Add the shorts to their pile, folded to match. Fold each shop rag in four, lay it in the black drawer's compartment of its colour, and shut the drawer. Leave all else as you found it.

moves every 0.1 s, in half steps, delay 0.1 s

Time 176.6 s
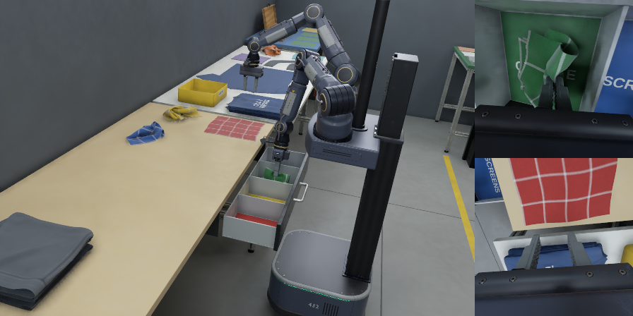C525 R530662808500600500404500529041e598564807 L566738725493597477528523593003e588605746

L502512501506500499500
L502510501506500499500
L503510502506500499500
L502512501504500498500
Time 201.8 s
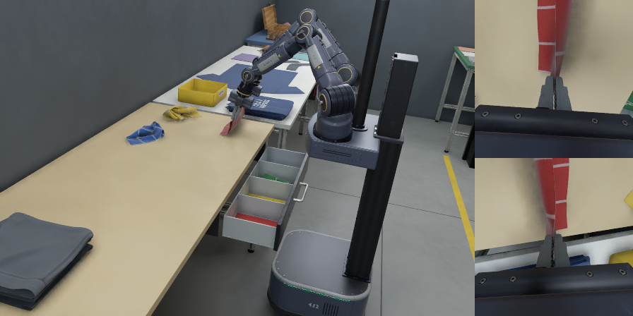C525 R524684811472596506407472522002e593569809 L512684759474596507594527478002e584577733

R514512496503500512500 L515510494503500512500
R512510494503500512500 L514510496502500514500
R514510496504500511500 L514510496503500512500
R515512494504500511500 L514512496503500512500
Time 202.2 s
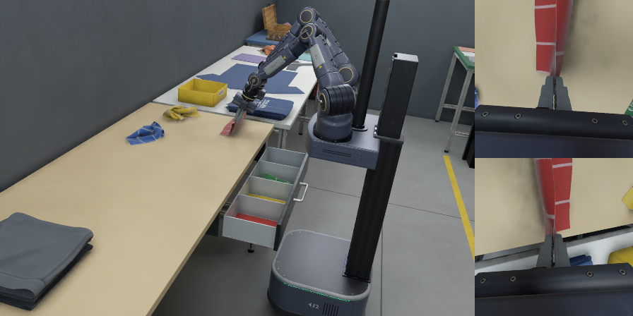C525 R527687810463593508410462521002e591566803 L515687758464593509590537478002e589577734

R515514491503500512500 L513512493503500512500
R513510493503500512500 L515510494503500512500
R515510494503500512500e454504426 L514510496504500514500
R515510494503500512500e453512424 L514510496504500514500
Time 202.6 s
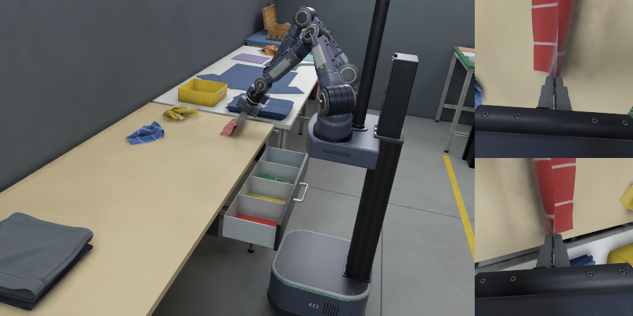C525 R530689809456589509413455520002e585565793 L518689757457590510587544479002e592577735

R514510496503500512500 L515512494503500512500
R512508497504500514500 L514510496503500512500
R515508497504500514500 L514510496503500512500
R514508496504500514500 L515510494503500512500
